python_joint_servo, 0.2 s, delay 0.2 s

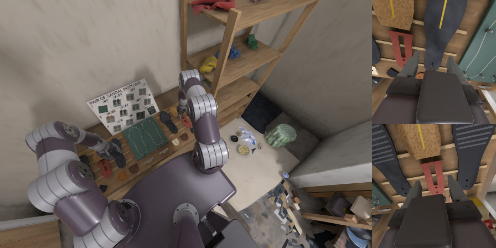R joints 21 60 24 73 1 24 -22, 471 -332 78, 0 0 -100, 1 -100 0, 67. L joints 4 55 26 81 -3 18 -1, 469 231 80, 0 1 -100, 1 -100 -1, 70. Torso joints 844. Base. Camera -5 -21 905, 41 -29 -86, -56 -83 1
right.servo_j([0.358, 1.041, 0.412, 1.276, 0.019, 0.418, -0.389])
right.gripper.move(0.067)
left.servo_j([0.074, 0.959, 0.446, 1.418, -0.053, 0.319, -0.016])
left.gripper.move(0.070)
torso.move(0.844)
base.move(0.000, 0.000, 0.000)

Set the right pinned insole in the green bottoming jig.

right.servo_j([0.364, 1.049, 0.411, 1.269, 0.027, 0.419, -0.404])
left.servo_j([0.072, 0.958, 0.446, 1.419, -0.053, 0.318, -0.014])
